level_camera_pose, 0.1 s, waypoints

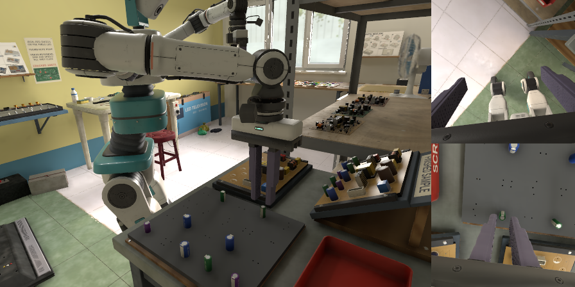R 89 290 482, -1 100 0, -78 0 63, 23. L 89 98 1109, 0 100 0, 16 0 -99, 128. Base. Camera 1217, -1 34 94, 100 4 0
R522573370499600500422500563023 L522525527500600500516500401128 B500500500

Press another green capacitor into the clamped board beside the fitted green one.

R522574370499600499422500563023 L522525528
